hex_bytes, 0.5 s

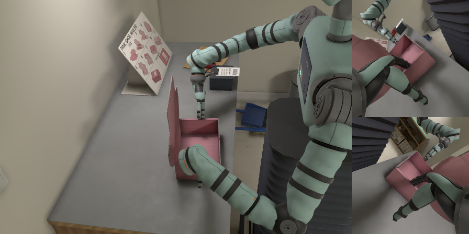R 35 841 1037, -2 100 0, -8 0 -100, 81, tips 13 -10 103, 18 89 104, 3 90 105. L 11 841 697, -2 100 1, -6 1 -100, 81, tips 12 11 103, 18 -89 104, 3 -91 105. Base. Camera 937, -5 64 76, 100 8 0

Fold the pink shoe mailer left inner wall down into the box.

7DE80F71F8008008000008008008008008008008008008007D37EF7297FF808800000800800800800800800800800800800800800
